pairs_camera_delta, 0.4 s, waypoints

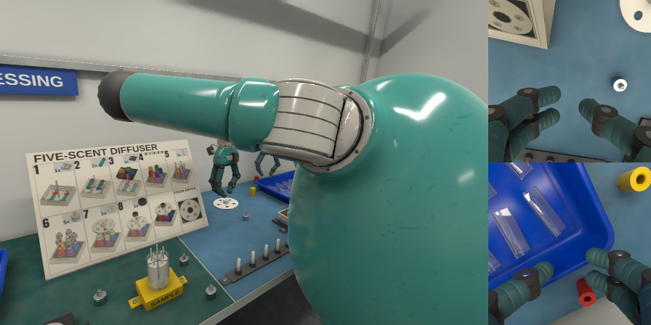R 102 45 1117, -12 96 27, -97 -5 -23, 28, tips 0 -23 145, 12 22 146, -12 22 147. L -58 89 763, -5 96 29, 68 -18 71, 16, tips 0 17 145, 12 -16 146, -12 -16 147. Base. Camera 436, 5 -96 -28

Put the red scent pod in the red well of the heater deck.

R: position x=-35 y=-7 z=+62 rotation rx=+0.0 ry=+0.0 rz=-0.1 thumb thumb_x=+0 thumb_y=+0 thumb_z=+0 index index_x=+0 index_y=-1 index_z=+0 middle middle_x=+0 middle_y=+1 middle_z=+0 | L: position x=+0 y=+0 z=+0 grip=+1 thumb thumb_x=+0 thumb_y=+0 thumb_z=+0 index index_x=+0 index_y=+0 index_z=+0 middle middle_x=+0 middle_y=+0 middle_z=-1
